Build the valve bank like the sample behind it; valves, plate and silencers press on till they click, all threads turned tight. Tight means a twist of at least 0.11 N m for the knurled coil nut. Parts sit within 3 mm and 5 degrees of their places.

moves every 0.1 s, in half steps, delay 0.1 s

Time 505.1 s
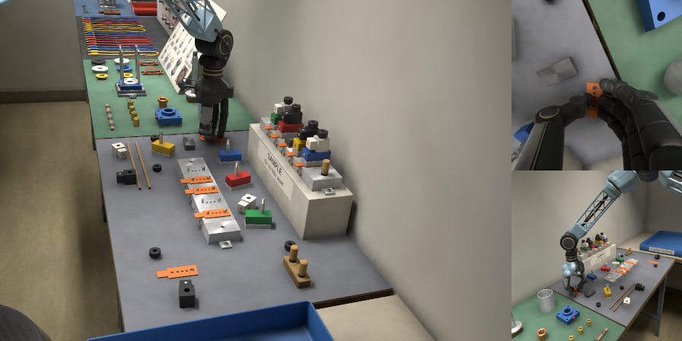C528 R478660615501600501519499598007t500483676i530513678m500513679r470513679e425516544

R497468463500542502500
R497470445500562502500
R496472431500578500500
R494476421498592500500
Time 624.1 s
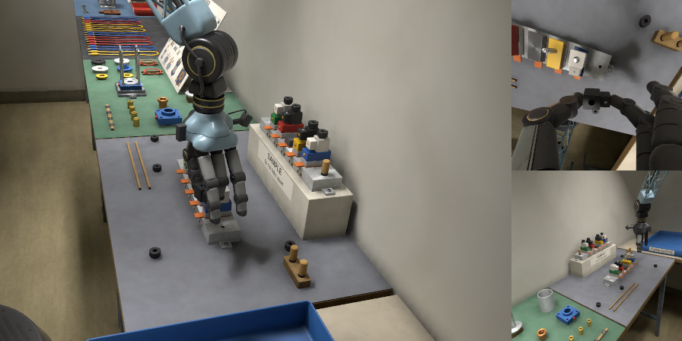C528 R484633485500600500548499412042t500467676i530594676m500532678r470595676e407481507

R504484551500590500500
R504486551500590500500
R504486551500590500500
R504486551500588500500
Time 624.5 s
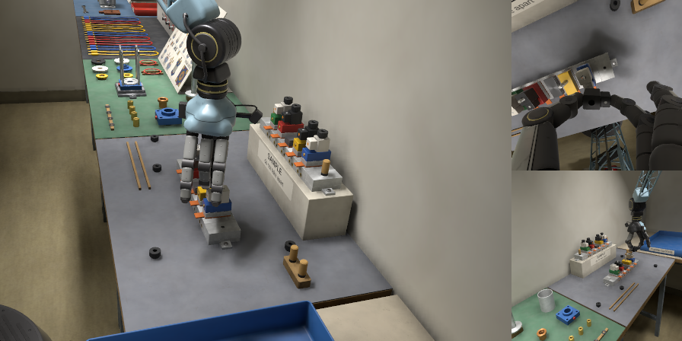C528 R485630495500600500485500401042t500467676i530594676m500532678r470595676e405482522

R504488551500588500500
R504494551500590500500
R504498551500586500500
R505504545500578500500
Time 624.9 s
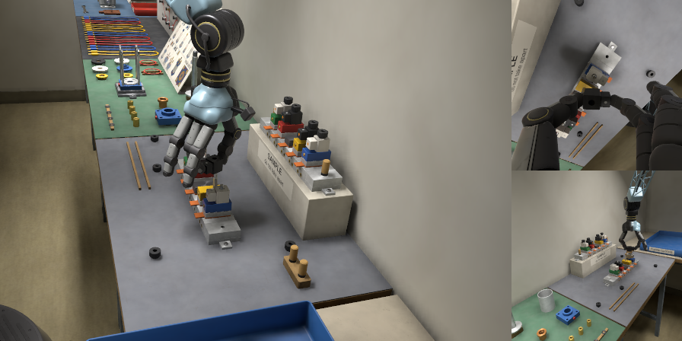C528 R486628506500600500428500430042t500467676i530594676m500532678r470595676e403485536

R503510537500564500500
R503518525500544500500
R501518512500526500500
R500512504
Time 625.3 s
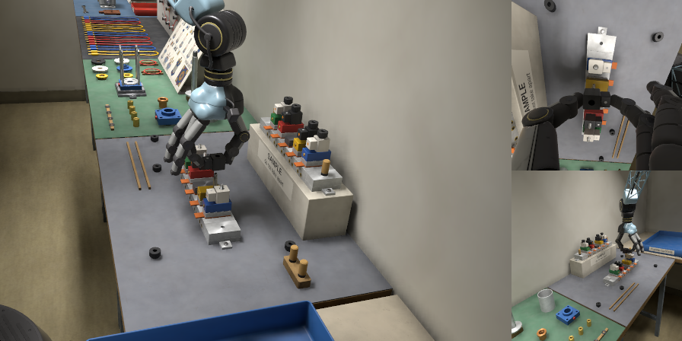C528 R487630513500600499406500465042t500467676i530594676m500532678r470595676e403489547

hold
R500500500
R500500500500500500500
hold
R498504500498502500500
R496508500496502501500
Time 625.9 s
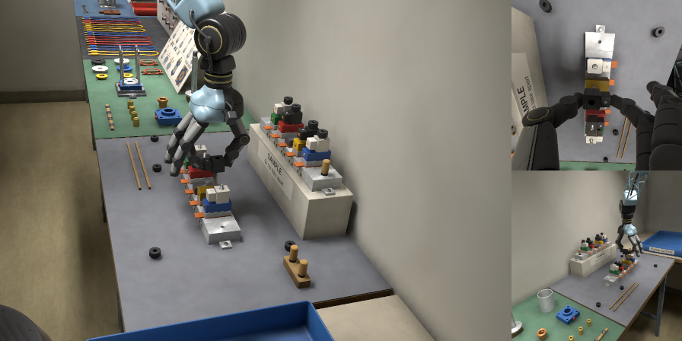C528 R487631513500600499405500467042t500467676i530594676m500532678r470595676e403491548

R496510501
R498510500
R500510498
R500510500
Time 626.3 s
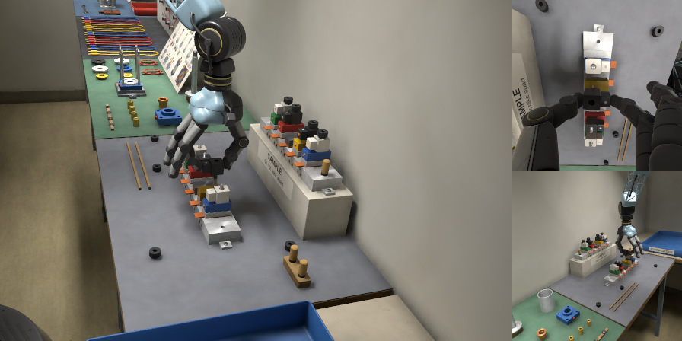C528 R486633513499600498405498468042t500467676i530594676m500532678r470595676e404492549

R500510502
R500510500
R500510500
R500512500
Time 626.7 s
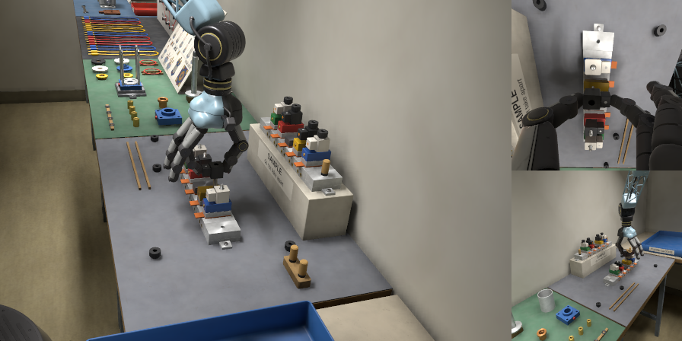C528 R486636513499600498405498468042t500467676i530594676m500532678r470595676e405493550

R498512500
R498510500
R500510500
R500510500
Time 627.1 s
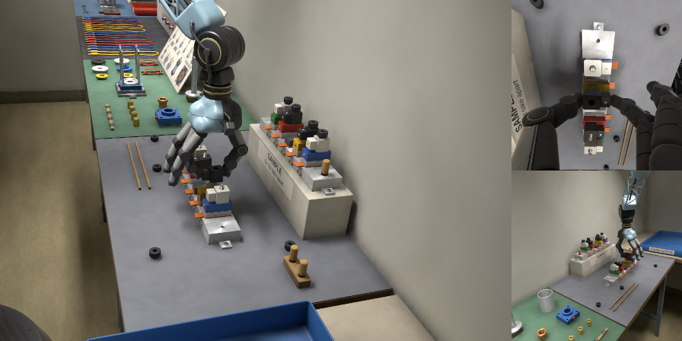C528 R486638513499600498405498468042t500467676i530594676m500532678r470595676e406494550

R500510500
R500510500
R500510500
R500510500
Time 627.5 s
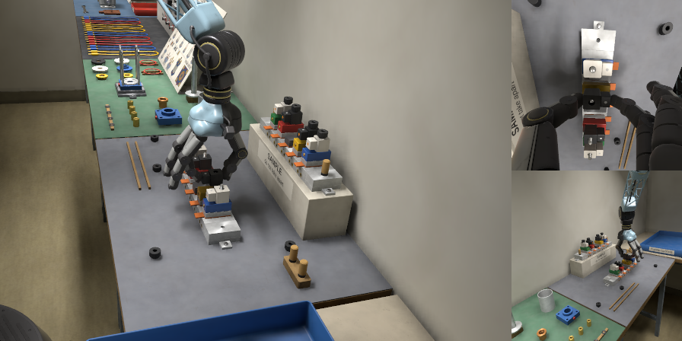C528 R486640513499600498405498468042t500467676i530594676m500532678r470595676e407496550

R500510500
R500510500
R500510500
R500510500
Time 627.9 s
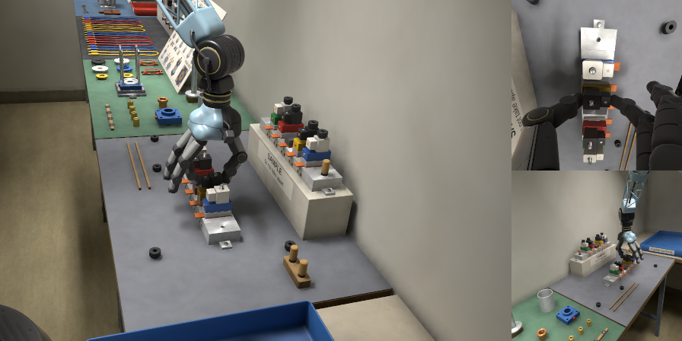C528 R486643513499600498405498468042t500467676i530594676m500532678r470595676e408497550

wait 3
Rt500512497m500482495
Rt500503499m500495499
R500500500t500499500m500501500
hold
Rt500499500
Rt500499500m500501500
